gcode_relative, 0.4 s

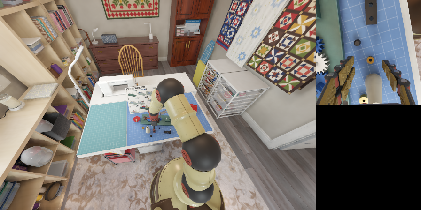R 524 67 58, 0 0 -100, -94 33 0, 62. Camera 51 172 988, 61 -18 -77, -28 -96 0

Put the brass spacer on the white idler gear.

G91 G1 X-4.2 Y1.5 Z-8.6
